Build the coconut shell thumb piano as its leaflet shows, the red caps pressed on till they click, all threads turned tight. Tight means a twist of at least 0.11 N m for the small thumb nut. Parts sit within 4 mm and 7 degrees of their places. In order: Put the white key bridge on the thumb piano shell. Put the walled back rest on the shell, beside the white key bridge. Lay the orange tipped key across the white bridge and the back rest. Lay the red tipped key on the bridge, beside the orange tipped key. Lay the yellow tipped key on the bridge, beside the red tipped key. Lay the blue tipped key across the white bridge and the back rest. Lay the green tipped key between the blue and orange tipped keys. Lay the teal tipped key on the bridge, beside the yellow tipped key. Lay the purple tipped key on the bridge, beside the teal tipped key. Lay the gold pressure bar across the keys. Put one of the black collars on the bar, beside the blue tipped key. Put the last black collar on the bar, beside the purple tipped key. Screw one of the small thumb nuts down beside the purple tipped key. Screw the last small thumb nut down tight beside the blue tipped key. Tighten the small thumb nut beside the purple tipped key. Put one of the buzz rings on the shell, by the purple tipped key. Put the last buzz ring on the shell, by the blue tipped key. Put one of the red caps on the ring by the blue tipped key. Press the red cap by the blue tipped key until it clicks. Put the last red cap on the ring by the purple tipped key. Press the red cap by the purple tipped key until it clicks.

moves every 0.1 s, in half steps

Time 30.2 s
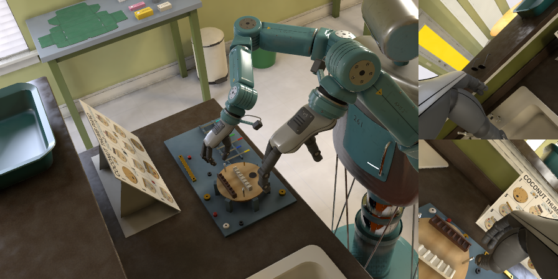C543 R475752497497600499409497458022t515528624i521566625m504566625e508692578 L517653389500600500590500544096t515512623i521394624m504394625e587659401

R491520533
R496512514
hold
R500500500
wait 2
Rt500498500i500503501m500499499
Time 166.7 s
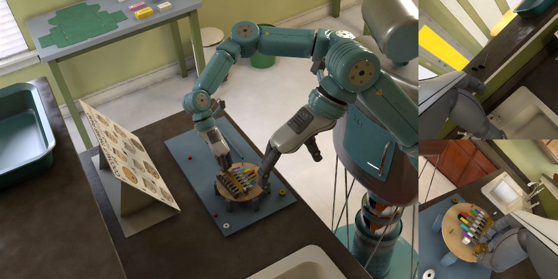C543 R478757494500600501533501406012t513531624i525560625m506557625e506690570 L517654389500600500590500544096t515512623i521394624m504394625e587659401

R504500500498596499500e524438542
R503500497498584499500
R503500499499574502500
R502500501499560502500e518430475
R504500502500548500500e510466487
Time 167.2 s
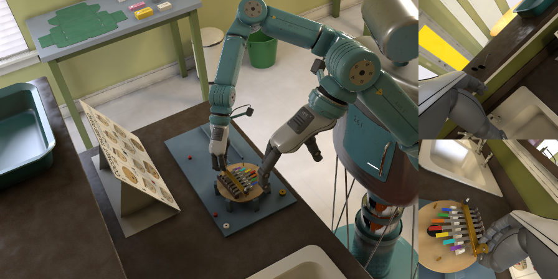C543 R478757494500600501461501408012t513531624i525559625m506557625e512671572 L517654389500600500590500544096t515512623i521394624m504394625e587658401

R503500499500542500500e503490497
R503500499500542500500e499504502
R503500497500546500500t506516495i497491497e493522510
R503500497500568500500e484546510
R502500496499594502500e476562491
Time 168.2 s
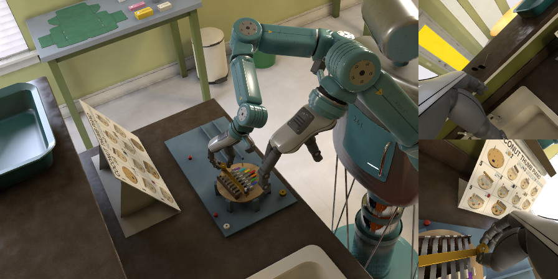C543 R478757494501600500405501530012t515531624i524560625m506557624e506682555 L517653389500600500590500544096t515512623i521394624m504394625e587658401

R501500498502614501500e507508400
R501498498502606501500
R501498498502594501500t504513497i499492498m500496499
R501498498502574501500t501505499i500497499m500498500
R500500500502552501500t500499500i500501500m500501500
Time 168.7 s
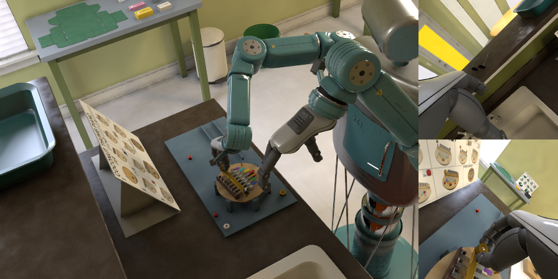C543 R479757493500600500463500593013t515531625i524560626m506557625e507687536 L517654389500600500590500544096t515512623i521394624m504394625e587658401

R500500500500528500500t500499500
Rt500498500i499502500m500502499
Rt501498500i500502500m500502500
Rt501495500i500506500m500506500
Rt501496500i500505500m500507501
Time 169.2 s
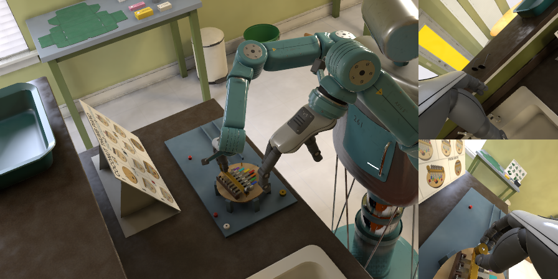C543 R479756494500600500475500597020t515527625i524564626m506561625e507688534 L517654389500600500590500544096t515512623i521394624m504394625e587658401

Rt500499500m500506500
hold
hold
Rm500501500
R500494500e503488495
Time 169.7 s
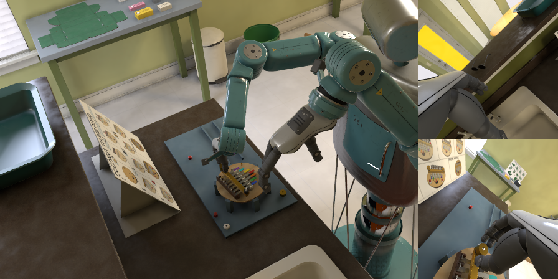C543 R479756494500600500474500597026t515526625i523567626m506567625e507688534 L517654389500600500590500544096t515512623i521394624m504394625e587658401

R500484500e505476494
R500470500t500498500i500502500m500502501
R503462499500498500500m500502500
R508464497500486500500e509460504
R518478495500468500500e509456509
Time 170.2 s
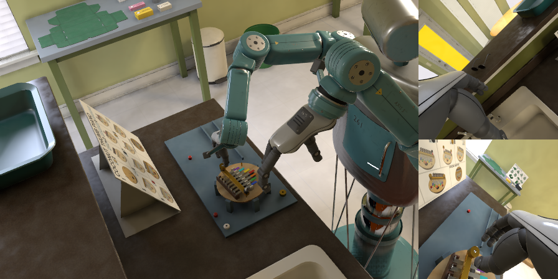C543 R480749493500600500468500595030t515524625i524569626m506569625e508681534 L517653389500600500590500544096t515512623i521394624m504394625e587658401

R528488493500450500500e505464522
R533496491500438500500e503472528
R536498488500432500500
R539500487501432498500
R539500487501430498500e496494538
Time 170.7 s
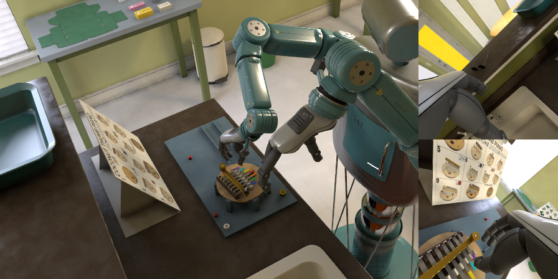C543 R489748490500600501421500561030t515524625i524569626m506569625e509673541 L517654389500600500590500544096t515512623i521394624m504394625e587658401

R539500487500430500500e496494542
R539502487498430499500e499490539
R539504487498432499500
R538506489500432500500
R538506489500430500500
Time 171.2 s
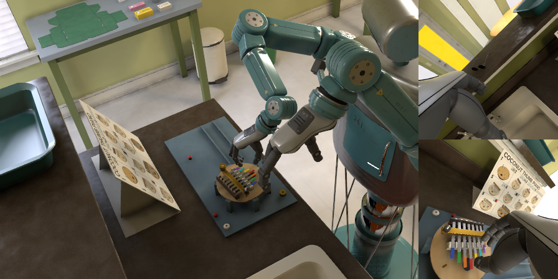C543 R499749487500600500400500502030t515524625i524569626m506569625e509672551 L517654389500600500590500544096t515512623i521394624m504394625e587658400

R536508488501430498500
R538510489501430498500e500504542
R538512489500430500500e501504540
R539512487498430499500e501508540
R539514487499432497500
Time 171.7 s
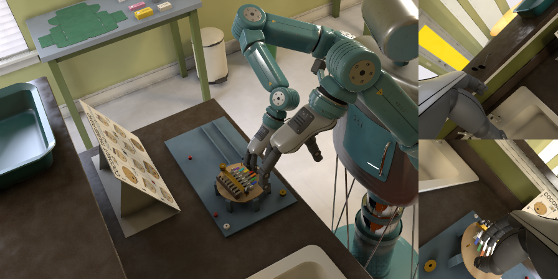C543 R509752484500600500419500441030t515524625i523569626m506569625e509673561 L517654389500600500590500544096t515512623i521394624m504394625e587658401

R538516489499432497500
R538520489500430500500
R538524489500430500500e500508513
R536532488501430498500e497512507
R536542488501432498500e491524500
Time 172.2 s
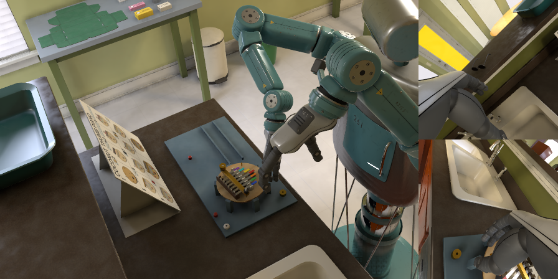C543 R519758481500600501470501405030t515524625i523569626m506569625e509677567 L517654389500600500590500544096t515512623i521394624m504394625e587658401

R531548490498442499500e488540492
R520550494498462499500
R511540496500480500500
R505522498500492500500
hold
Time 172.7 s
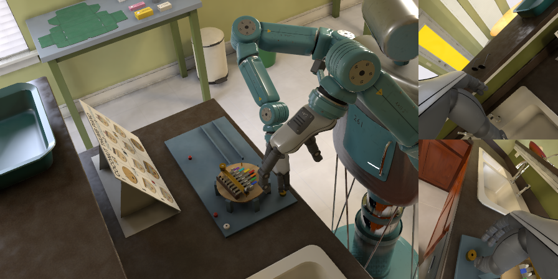C543 R523767479500600500495500400030t515524625i523569626m506569625e506684564 L517654389500600500590500544096t515512623i521394624m504394625e587658400

R499500502
hold
R500502500
R500516500
R500534500500502500500
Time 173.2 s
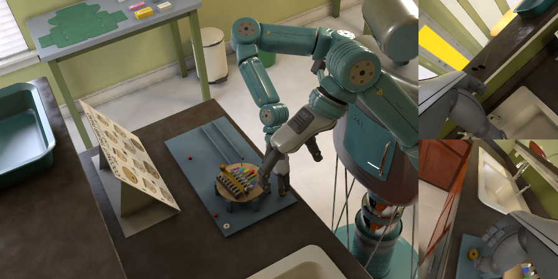C543 R523770479500600500494500400030t515524625i523569626m506569625e506685564 L517653389500600500590500544096t515512623i521394624m504394625e587658400

R498542499
R498542499
R500534500
R502524501
R500512500
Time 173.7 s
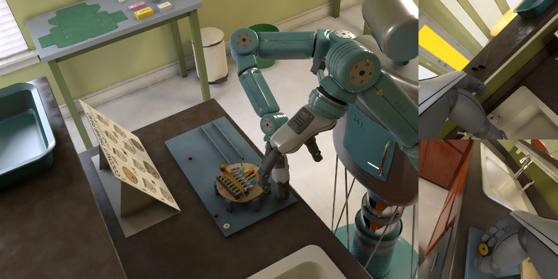C543 R523778479500600500494500400030t515524625i523569626m506569625e505694564 L517654389500600500590500544096t515512623i521394624m504394625e587658400

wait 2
R500502500t500504500i500497500m500498501
Rt500506500i500494500m500495500
Rt500506500
Rt500507500i500494500m500494500
Rt500506500i500494500m500495500
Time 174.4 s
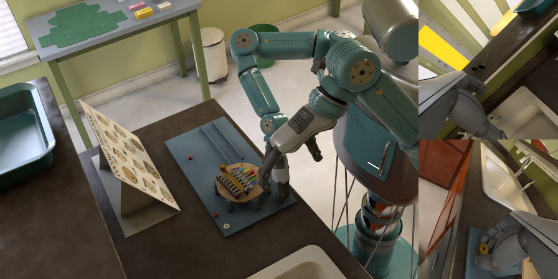C543 R523778479500600500493500400021t515528625i524563626m506564625e505694564 L517653389500600500590500544096t515512623i521394624m504394625e587658400

Rt500507499i500494499m500495500
Rt500508499i500493499m500494499
Rt500505498i500498499m500499499
Rt501510498i499496499m500498499
Rt501515496i499495498m499496498
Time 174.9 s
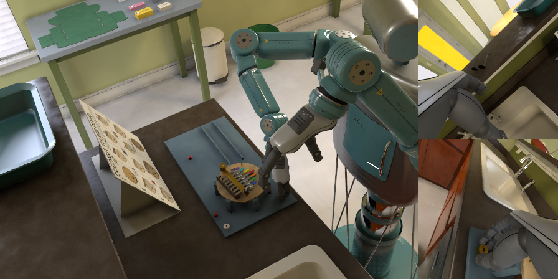C543 R523778479500600500494500400015t515530625i524559626m507560625e505694564 L517654389500600500590500544096t515512623i521394624m504394625e587658400

R500500500t502517495i499493497m499494497
R500492500
R498480499i498491497m500493497
R496456498t502514496m500494498
R493432497500496500500
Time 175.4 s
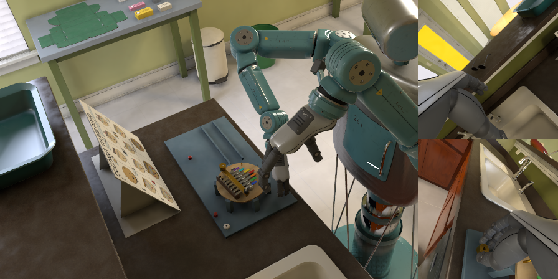C543 R523774479500600500494500400012t515533625i525560625m506560625e505691564 L517654389500600500590500544096t515512623i521394624m504394625e587658400

R477416492500492500500e514436513
R461412484500486500500e514450513
R440422477500480500500e507482510
R426434470500474500500e497510497
R419456467501468498500e489536482
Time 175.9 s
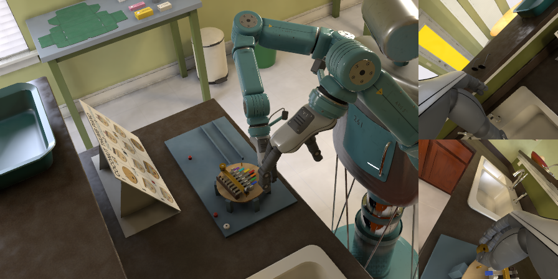C543 R511754475500600500508500400012t515532625i524560626m506560625e507682566 L517653389500600500590500544096t515512623i521394624m504394625e587658401

R413470464500466500500e485542460
R427490468500470500500e487544457
R447504477498478499500e491536463
R472508489
R490504498499496502500
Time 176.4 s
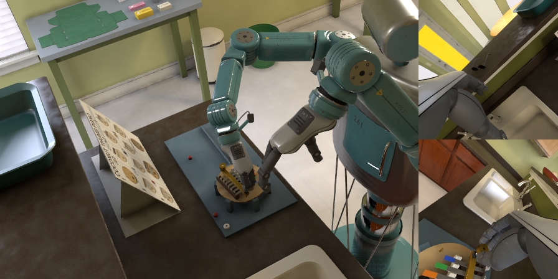C543 R495751468501600500529499404012t515532625i524560626m506560625e504691558 L517654389500600500590500544096t515512623i521394624m504394625e587659401

R498500499
hold
hold
R500502500
R498506499
R499510497
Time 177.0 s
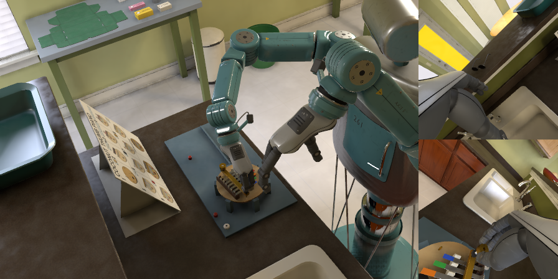C543 R494751468500600500530499405012t515532625i524560626m506560625e504692557 L517654389500600500590500544096t515512623i521394624m504394625e587658401

R499512497
R501512498
R500512500
R500512500
R500512500
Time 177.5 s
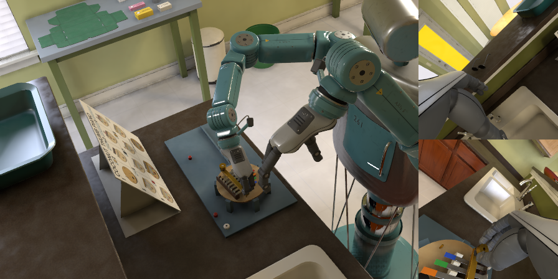C543 R494754467500600499530499405012t515532625i524560626m506560625e504693557 L517653389500600500590500544096t515512623i521394624m504394625e587658401

R500510500
R500506500
R500500500
hold
hold
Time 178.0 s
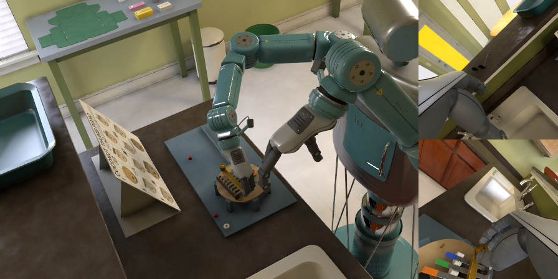C543 R494755467500600499530499405012t515532625i524559625m506559625e504694557 L517654389500600500590500544096t515512623i521394624m504394625e587658401

hold
hold
hold
R498500499502518501500t503516495i497489497
R498500499502536501500i497489496m500494497
R500500500500550500500t503517494e507452510
